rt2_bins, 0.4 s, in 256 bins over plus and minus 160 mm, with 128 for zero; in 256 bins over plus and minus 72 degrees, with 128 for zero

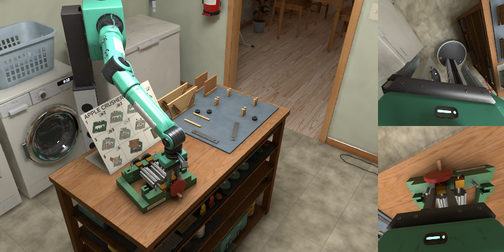R 246 -923 102, -3 6 -100, -89 -45 0, 26. L 352 278 429, -1 0 -100, 0 -100 0, 110. Base. Camera 69 -2018 1138, 18 80 -58, 98 -22 0

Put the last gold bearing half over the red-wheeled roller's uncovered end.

0 128 130 128 128 128 128 227 128 128 128 128 128 128 0 128 128 128
